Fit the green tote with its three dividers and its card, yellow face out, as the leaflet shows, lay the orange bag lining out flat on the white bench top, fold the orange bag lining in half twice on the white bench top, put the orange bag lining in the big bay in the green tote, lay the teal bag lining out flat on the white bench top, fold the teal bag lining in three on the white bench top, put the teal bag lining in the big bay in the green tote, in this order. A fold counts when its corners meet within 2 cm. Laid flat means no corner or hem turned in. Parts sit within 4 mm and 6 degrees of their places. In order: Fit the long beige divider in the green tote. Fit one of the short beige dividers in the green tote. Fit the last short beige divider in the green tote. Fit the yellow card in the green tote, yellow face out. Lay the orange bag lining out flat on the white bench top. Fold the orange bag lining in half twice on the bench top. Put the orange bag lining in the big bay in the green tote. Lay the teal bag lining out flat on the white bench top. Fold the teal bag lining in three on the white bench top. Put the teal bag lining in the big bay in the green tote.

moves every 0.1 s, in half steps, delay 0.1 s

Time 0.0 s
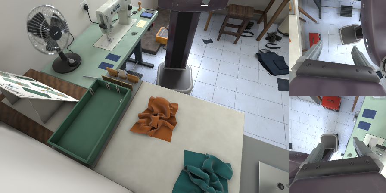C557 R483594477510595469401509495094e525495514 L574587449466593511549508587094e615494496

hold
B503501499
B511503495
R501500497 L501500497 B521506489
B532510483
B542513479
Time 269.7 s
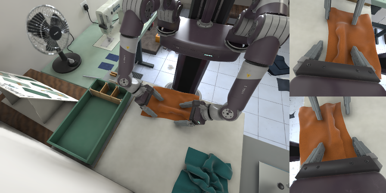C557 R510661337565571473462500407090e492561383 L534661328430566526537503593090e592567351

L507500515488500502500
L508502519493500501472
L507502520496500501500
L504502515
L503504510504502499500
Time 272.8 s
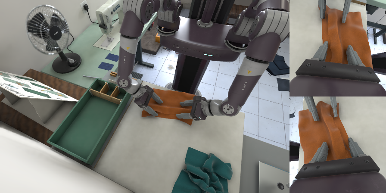C557 R510661336565572474463500407066e492563382 L536661333431567528538499593061e592566352

R499506496 L499506496
hold
hold
hold
R503506503500500500508 L503506503499500498510
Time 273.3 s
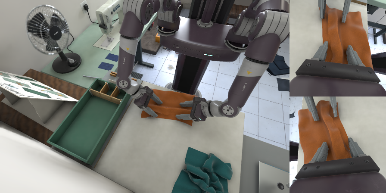C557 R510661335565572474463500407066e492563382 L536661332431566528538500593061e592566352

R504506507500500500515 L504506507500500497519
R505506509 L505506512
R505506512501500502507 L504506515502500499508
R506506513 L506506516
R506506513501500502503 L506506516502500499504
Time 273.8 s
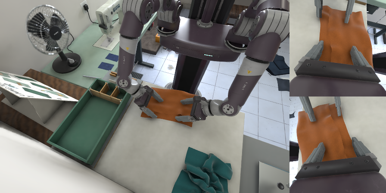C557 R510661336565571474463500407088e492562383 L536661333431566528537500593088e592566353

L506506513
R504506507
L504506507
R504504505 L504504507
R504496505 L504496507
R502486506501500502490 L504484507500502497490
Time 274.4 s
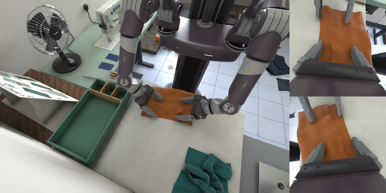C557 R511661337565571474462500407091e492561383 L537661335431566528537500593092e593565354

R503472503501500502490 L501472504499502498490
R498464501500500500469 L500464500500500500467
R489466496 L505466491
R482474491 L507474481
R486486493 L504486483
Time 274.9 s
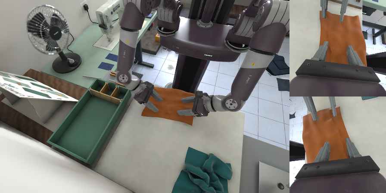C557 R509654337565572474462500407050e492556385 L538654334431567528537499593050e594560355

R495494497 L502494493
hold
hold
hold
hold
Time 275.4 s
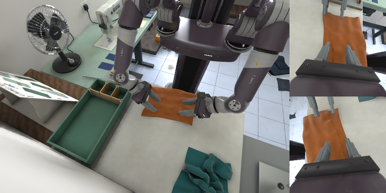C557 R508653336565572474462500407050e492556386 L538653332431567528537499593050e594559355

hold
hold
hold
L498500501
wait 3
R495508519501494507500 L522506510497492500500
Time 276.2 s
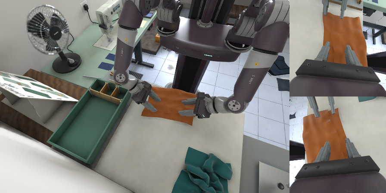C557 R508653336565572474462500407050e492556385 L538653332431567528537499593050e594560355

R490518535502486512503 L541516521497486500503
R487520540502484514500 L550518526497482500500
R487520537502484514500 L548518523498482501500
R491520523502490509500 L530518514498488501500
R498520510 L509520505
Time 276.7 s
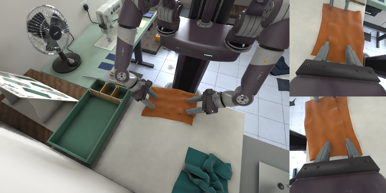C557 R505659344560578482474498404050e491556386 L548657337427567517524502597053e600559359

R501518502 L500520500
R500516500 L500518500
R501510502
R501504502498500501497 L503502503499500498497
R501504502498500501496 L500502503499500498496
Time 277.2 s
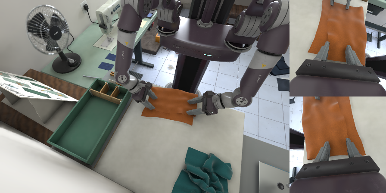C557 R505662344560578483474499403050e491558385 L548661336428567517524502597050e600561357

hold
R500504500500500500503 L500502500500500500503
hold
R501504502
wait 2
R501504502501500502492 L500502500500500500490
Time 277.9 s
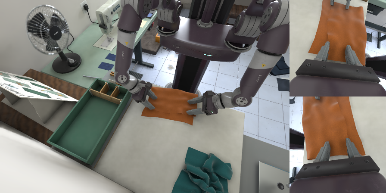C557 R505662344560578483474499403052e491559385 L548661336428567517524501597052e600561357

R501504502501500502490 L500502500500500500490
R501504502498500501490 L501502502502500499490
R501504502498500501490 L501502502500500497490
R501504502500500500490 L500502503499500498492
R501504502500500500490 L500502503499500498490
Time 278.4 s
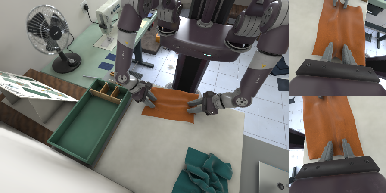C557 R505662344560578483474499403031e491559385 L548661336428567517524501597024e600561357

L500502503500500500490
R501504502498500501497
hold
R501504502501500502500
hold
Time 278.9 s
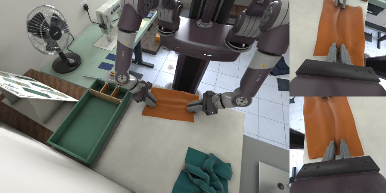C557 R505662344560578483474498403020e491559385 L548661336427567517524501597015e600561357

hold
R500504497500500500509 L499504498499500498510
R500504494500500500517 L498504494499500498519
R499504493 L497504490
R501504492498500501508 L497504490500500500509
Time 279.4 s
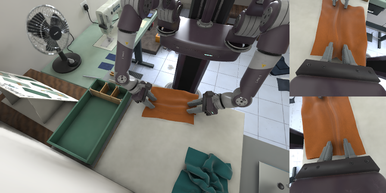C557 R504662344560578484475499403037e491559385 L548661336428567517524502597034e600562357

R499504490 L497504490
R499504490500502500507 L499504490499500498509
R499504490 L498504488
R498504491 L497504490
R499504493498500501500
